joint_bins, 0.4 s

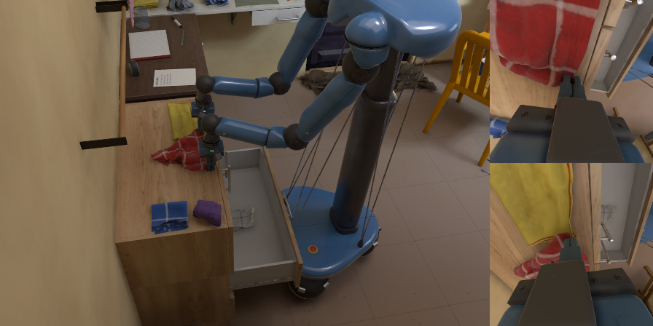R joints -6 17 90 -1 -99 96, 561 -164 852, 13 0 -99, -99 -1 -13, 1. L joints -22 22 76 -1 -95 -68, 544 36 813, 5 0 -100, -100 0 -5, 7. Torso joints 691. Base. Camera 643 1333 2124, -13 -70 -71, -98 17 1

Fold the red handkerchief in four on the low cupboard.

128 128 128 128 128 128 3 128 128 129 128 127 128 9 128 128 128 128
